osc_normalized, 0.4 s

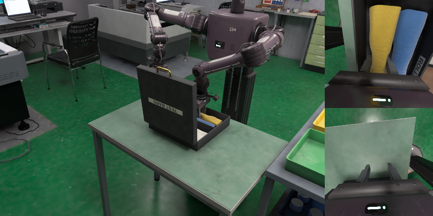R 378 -276 130, 0 0 -100, -100 0 0, 52. L 340 14 25, -14 0 -99, 99 3 -14, 39. Base. Camera 1467 732 797, -65 -58 -48, -67 74 1

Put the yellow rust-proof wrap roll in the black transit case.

[0.000, 0.000, 0.000, 0.000, 0.000, 0.000, 0.06, -0.002, -0.004, -0.005, -0.004, -0.020, 0.000, 0.43, 0.000, 0.000, 0.000]
